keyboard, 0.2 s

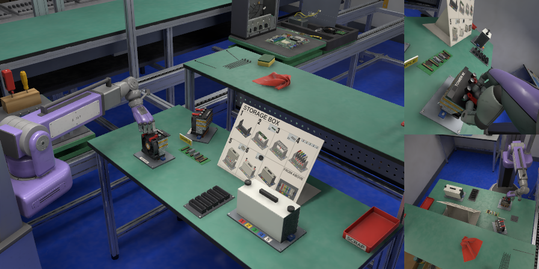R -240 1047 1740, -1 100 2, 64 2 -77, 9, tips 17 28 104, 17 68 106, 7 36 86, -9 32 79, -18 32 70. Base. Camera 1165, 0 52 86, 100 0 0

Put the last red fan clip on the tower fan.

> r16 x1 index 1 -1 0
